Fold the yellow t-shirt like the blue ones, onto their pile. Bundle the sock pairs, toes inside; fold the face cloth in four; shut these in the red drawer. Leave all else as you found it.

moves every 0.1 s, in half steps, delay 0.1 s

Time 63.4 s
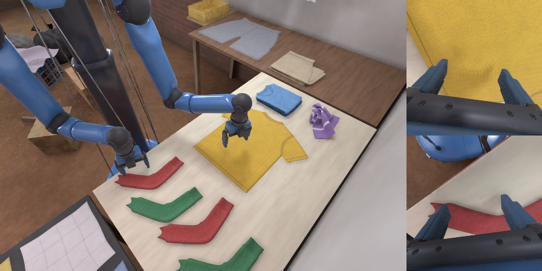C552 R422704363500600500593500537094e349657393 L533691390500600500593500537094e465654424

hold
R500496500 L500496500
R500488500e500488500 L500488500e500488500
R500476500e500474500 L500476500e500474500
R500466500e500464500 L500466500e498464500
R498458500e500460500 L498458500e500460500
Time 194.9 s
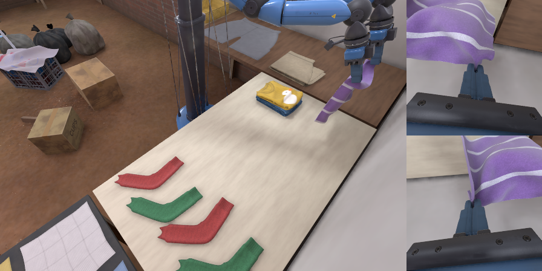C552 R640623406537588471562500578004e546574458 L672623434529591469573500569004e602582511

hold
hold
hold
hold
hold
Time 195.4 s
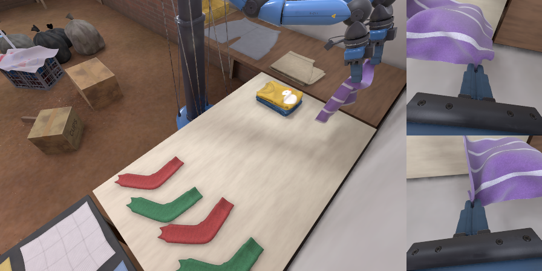C552 R640623406537588471562500578004e546574458 L672623434529591469573500569004e602582511

hold
hold
hold
hold
hold
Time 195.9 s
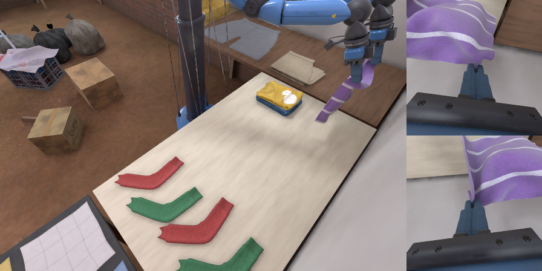C552 R640623406537588471562500578004e546574458 L672623434529591469573500569004e602582511

B500499500
B500494500
B500486500
L496498499 B500475500
B500465500
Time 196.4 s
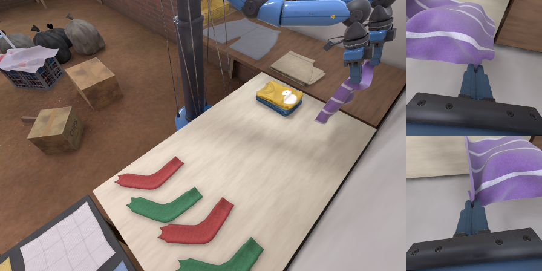C552 R638623404537588471562500578004e544574456 L669623432529591469573501569004e600582509

B500455500
B500448500
B500443501
B501441501
B501440501
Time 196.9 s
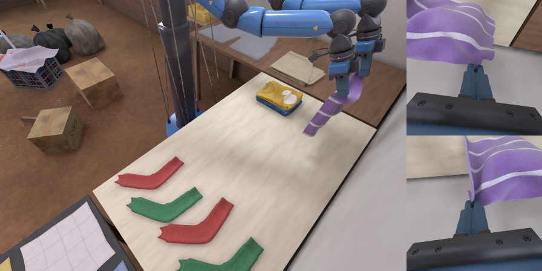C552 R616623384537588471562500578004e525574438 L648623412529591470572500569004e581583492

B500440501
B499443501
B500447500
B500454500
B500462500
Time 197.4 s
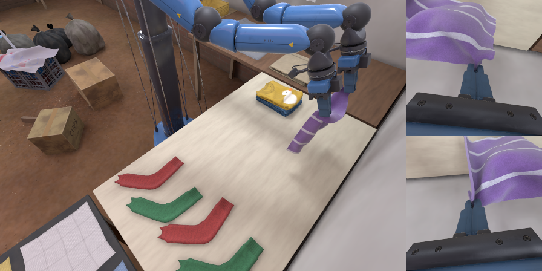C552 R593623363537588471562499578004e502574416 L625623391529591470572500569004e558583470

B500471500
B500481500
hold
hold
hold
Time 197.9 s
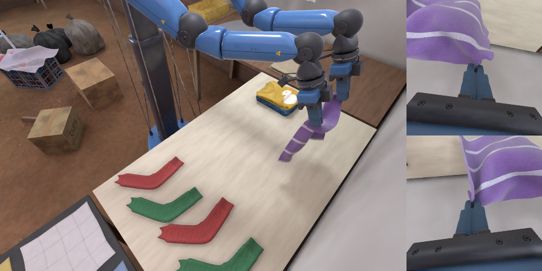C552 R585623355537588471562499578004e492574407 L617623383529591470572500569004e548582460

hold
hold
hold
hold
hold
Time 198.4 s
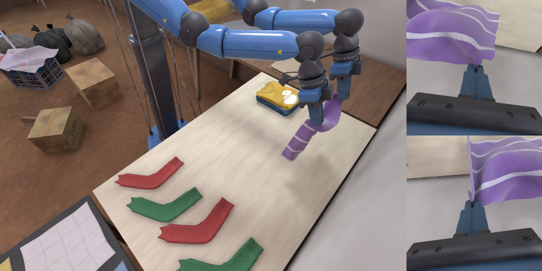C552 R586623356537588471562500578004e492574407 L617623383529591470572500569004e548582461

hold
hold
hold
hold
hold
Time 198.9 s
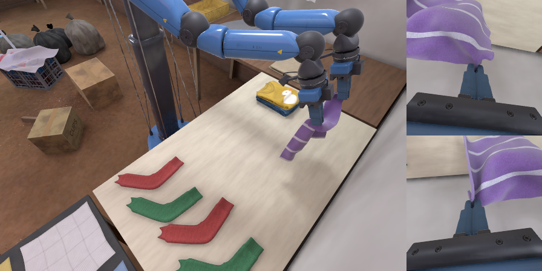C552 R586623356537588471562500578004e492574407 L618623384529591469572500569004e548582460

hold
hold
hold
hold
hold
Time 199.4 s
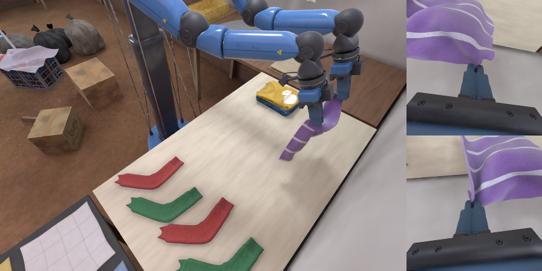C552 R586623356537588471562500578004e492574407 L618623384529591470572500569004e548582460

hold
hold
hold
hold
hold
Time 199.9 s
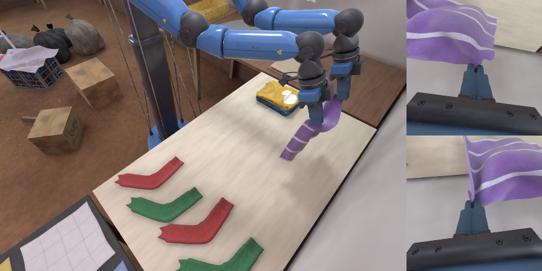C552 R586623356537588471562500578004e492574407 L618623384529591470572500569004e548582460

hold
hold
hold
hold
hold
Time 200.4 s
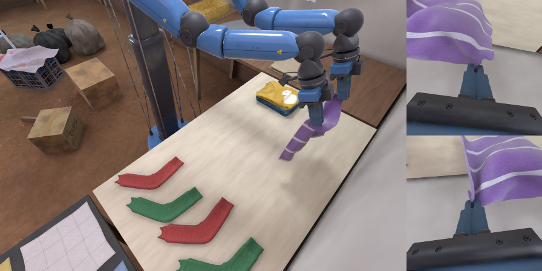C552 R586623356537588471562500578004e492574407 L618623384529591470572500569004e548582460

hold
hold
hold
hold
hold
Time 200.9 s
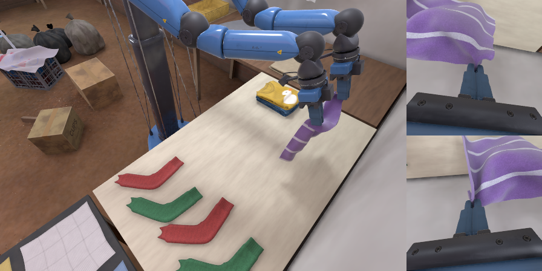C552 R586623356537588471562500578004e492574407 L618623384529591470572500569004e548582460

hold
hold
R494500503 L494500503
R487500508 L487500508
R474502514 L474502516
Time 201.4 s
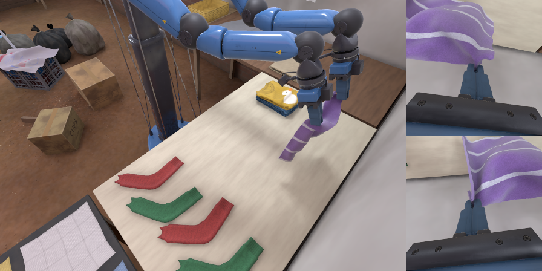C552 R585623356537588471562500578004e492575407 L617623384529591470572500569004e548583461

R463504522500502500500 L465504522
R455506525 L456506527500500498500
R450506528500502502500 L450504530
R448508530 L450506530498500500500
R448508530 L450508530
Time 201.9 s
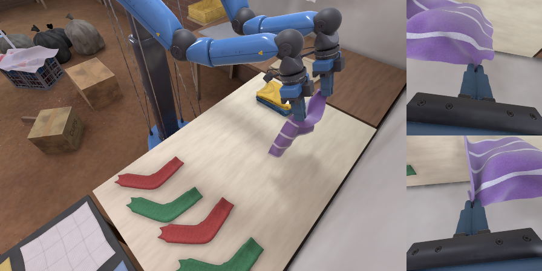C552 R574624363536588471563500578004e483588412 L606624391530590469572500569004e540594467

R450508528500502502500 L450510530500500500500
R450508528 L450508530500500498500
R448510528 L450508530
R448510528500502500500 L450508530
R450508528 L450508530500500500500
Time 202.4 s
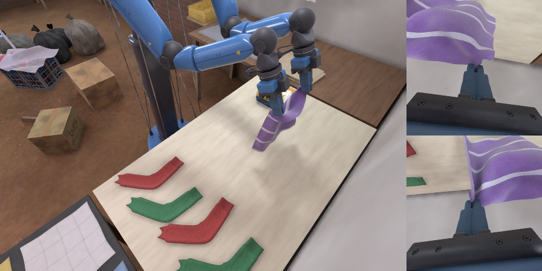C552 R559627371536589470564500577004e471600418 L592627399531590468572500569004e530604476

R450508528500502502500 L452508528
R450510528 L450510528
R450510528502502502500 L450510530500500500500
R448510528 L450510530
R447508526 L448508528
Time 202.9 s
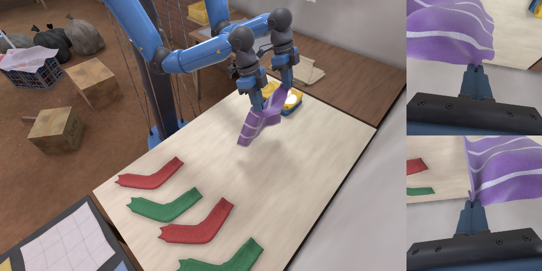C552 R544630379535589471565500576004e457610425 L576630408531589467572500569004e518612487

R447508526500500502500 L448508528
R447510526 L447510526
R447510526 L449510526502502502500
R447510526 L450510528
R447510526502500502500 L448510528502500502500
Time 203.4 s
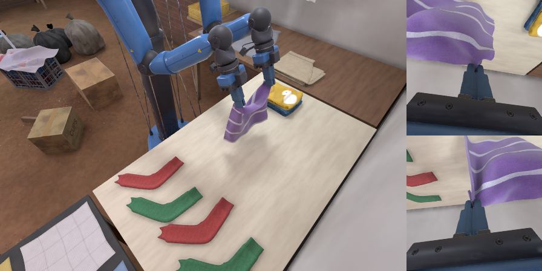C552 R530632386534589471565500576004e446615430 L563632415530590468573500569004e511616495

R447510526 L448510528
R449510526500502502500 L450510528
R450512528 L450512528
R450512530500500502500 L452512530502500502500
R452512530502500502500 L452512530
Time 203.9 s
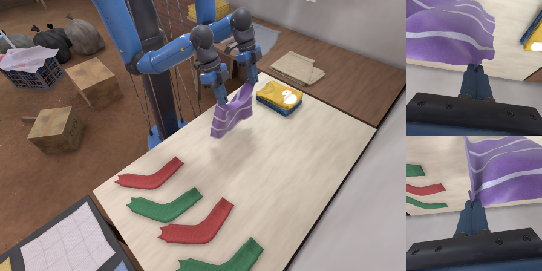C552 R515635395533590471565500576004e429618438 L548635424530590469573500569004e502618508

R452514530502500502500 L452514532
R450516532503500504500 L453514534502500502500
R447516539503500504500 L449516538505500505500
R446518543505500505500 L448518542505500505500
R448520542505500507500 L448520542505500505500
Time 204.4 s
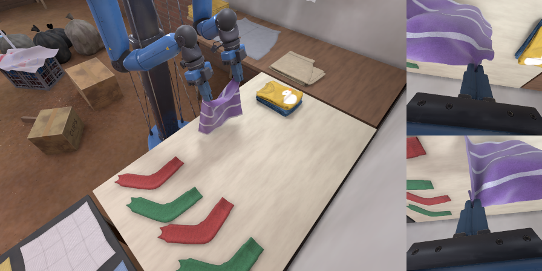C552 R502639404531591474565500576004e416618442 L535639433528592471572500569004e498618519

R453522538505500505500 L453522540505500505500
R467526525505500505500 L469526525505500505500
R485532508 L487532510505500505500
R510536488503500504500 L510536488
R528534471 L528534469
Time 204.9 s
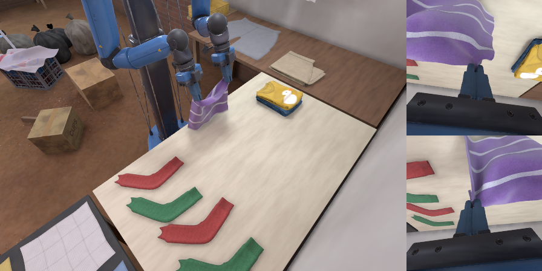C552 R493647410526594477565500576004e405617445 L527647440524594475572500569004e497617529

R536526460 L537526462
R540520457 L540520459
R540516459 L540516459
R538516460 L538516460
R537520462 L537520462
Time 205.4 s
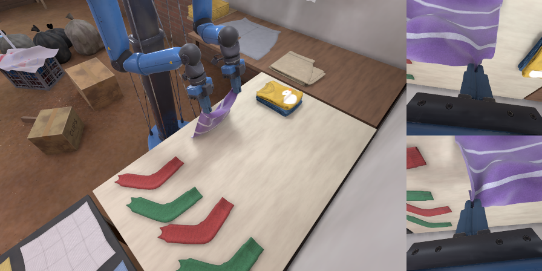C552 R504654399526594478565500576004e416618443 L537654429523594475572500569004e498618518

R537524462500502498500 L535524462
R535528464 L535528464
R533532465498500498500 L535532464498500498500
R533534465 L533534467
R531536467498500498500 L530536469
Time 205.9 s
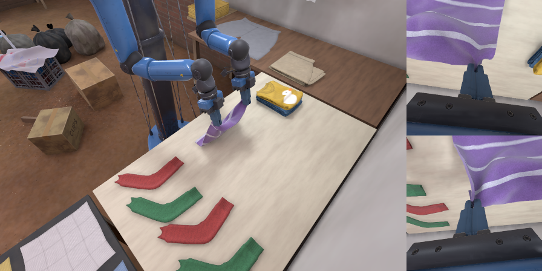C552 R514662389526594477565500576004e426618438 L547662419524594475572500569004e503618508

R530538469 L528538469498500498500
R528538471497500496500 L528538469497500496500
R526540472 L526540472
R524544474 L526544474498500498500
R524546474498500498500 L524546474497500496500
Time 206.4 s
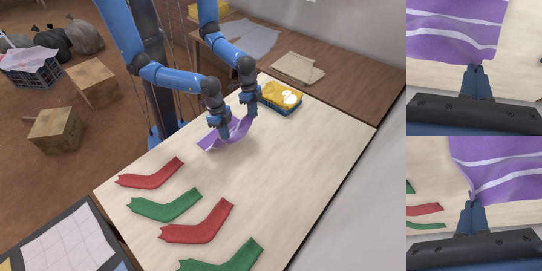C552 R522675380528593476565500576004e436617432 L556675409525593473572500569004e508617498

R523546476497500496500 L523546476
R521548479497500496500 L523548476498500498500
R521548479 L521548479498500498500
R519548479497500496500 L519548481497500496500
R517550479 L517550481495500497500
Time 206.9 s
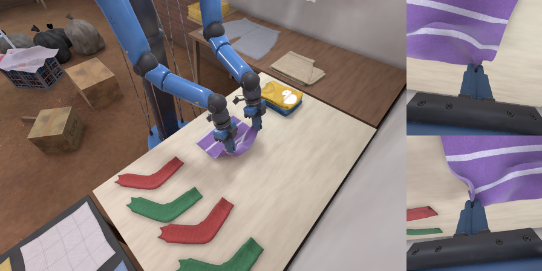C552 R528687374530592474565500576004e442615428 L562687403527592472572500569004e511615491

R517550481497500496500 L515552481
R516550485 L516550483498500498500
R512548488498500498500 L514546488
R509540491 L509540493500500498500
R505528495 L505528495
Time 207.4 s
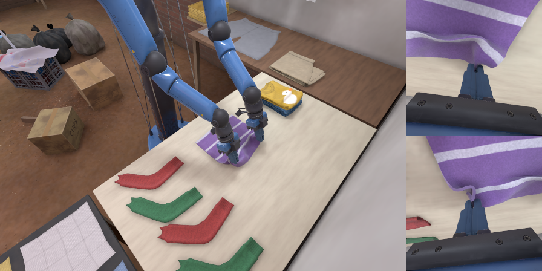C552 R532701369532591473565500576004e452611422 L566701399529591470572500569004e517610480

R502516498 L502516498
L500506500
R500500500
hold
hold
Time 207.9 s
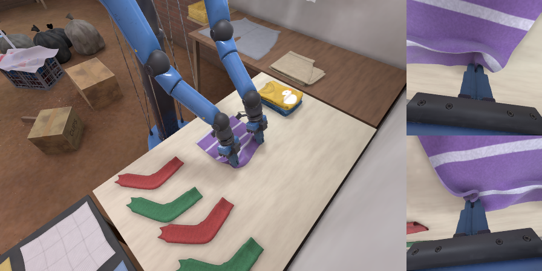C552 R533704368532591472565500576004e456609420 L567705398529591469572500569004e519608476

R505498495500502498500 L505498493498500498500
R510494488497502496500 L512494488
R516494483495500495500 L516494483495500497500
R517498481495500495500 L518498483495500493500
R516502483495500495500 L516502483495500493500
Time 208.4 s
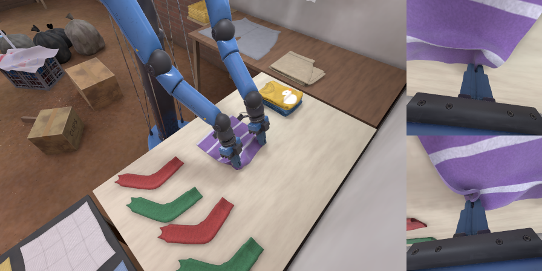C552 R536704366535589470565500576004e458608418 L569704396531589467572500569004e521606474

R512504486495500493500 L512504486493500495500
R507506491 L509506491495500497500
R503506495498500498510 L504506497500500498510
R497504494 L505502503
R493502491500500500520 L507502509500500500520
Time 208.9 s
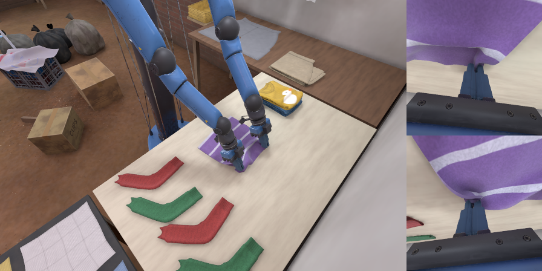C552 R538705362538586467565500576004e462604415 L572705393534587464572500569004e524602468

R489500492 L510500511
R491500493500500500523 L509500509500500500519
R491500493 L507500509
R493498491500500500510 L507500509500500500510
R491500491 L507500509
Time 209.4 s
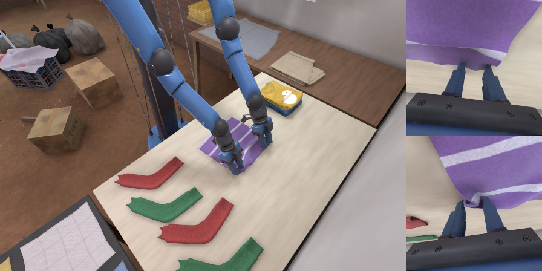C552 R535705360538587468565500576041e461605414 L574706395534587464572500569041e525603470

R491500493 L509498507
hold
R498498500
R498490502500500502500 L498490500
R496480503503500504500 L496480503503500504500
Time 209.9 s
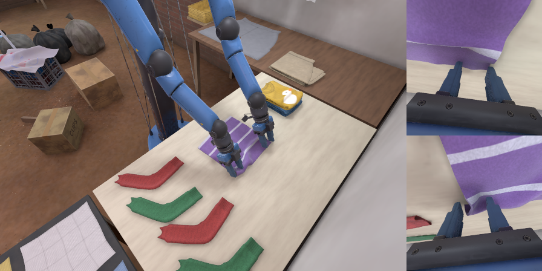C552 R534705359538587468565500576044e459606414 L576705397534587464572500569044e525603471

R493464509505500505500 L492466511507500507500
R484452517507500509500 L486450516509500509500
R478436526510500513500 L475438522512500510500
R475426534515500516500 L468426527514500514500
R472424541515500518500 L460422532517500516500
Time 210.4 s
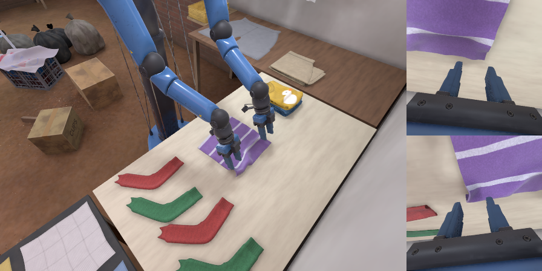C552 R530692364530592474565500576044e451611420 L571692401527592471572500569044e519610481

R471424545515500518500 L455424533517500516500
R471428547515500518500 L452428532517500516500
R471434547515500518500 L454434531519500515500
R470444541515500518500 L460444532517500516500
R471454535513500516500 L468454531514500514500
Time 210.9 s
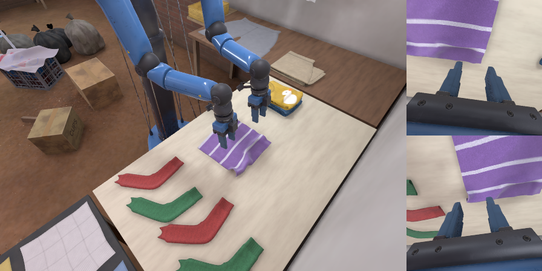C552 R522672376515598487565500576044e445614426 L559672410513598486572500569044e514613488

R476466526510500513500 L476466526512500510500
R482476517507500509500 L482476517509500509500
R491486509 L491488509
R498496502 L498496502
hold
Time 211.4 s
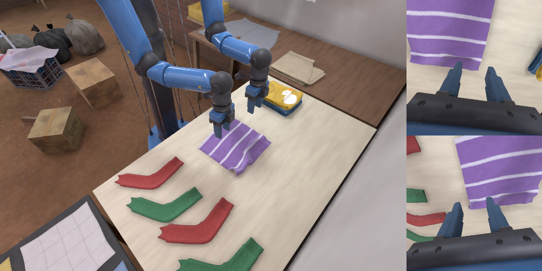C552 R517665382507600494565500576044e445614426 L554665415506600493573500569044e513614489

hold
B500499500
B500495500
B500488500
B501479500
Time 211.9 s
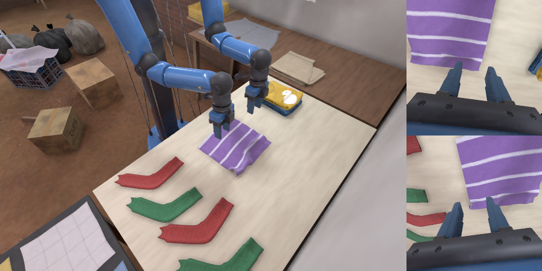C552 R516665380506600494565501576044e443614424 L553665414506600493573501569044e512614487

B501470500
B501462500
B501456501
B501451501
B501447501
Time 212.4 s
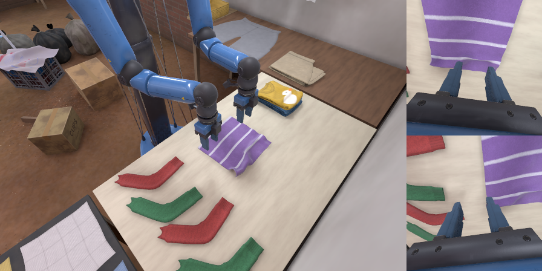C552 R502665366507600494565500576044e432614413 L539665400506600494572500569044e500614476

B501444501
B501442501
B502441501
B502442501
B501445500
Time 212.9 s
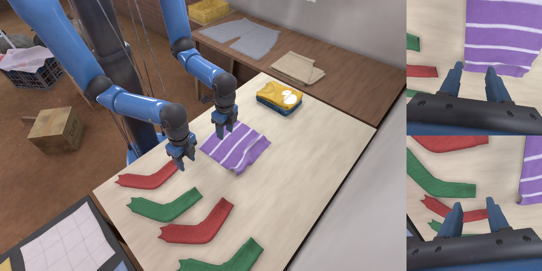C552 R480665344507600494564500577044e410614391 L517665378506600494572500569044e478614454

B501448500
B501453501
B501459501
B501466500
B501473500
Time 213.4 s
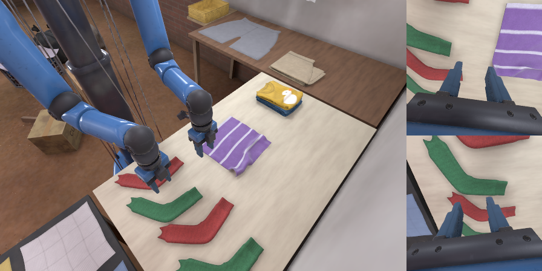C552 R460665324507600494564500577044e388614368 L497665358506600494572500569044e456614432

B500482500
B500491500
hold
hold
hold
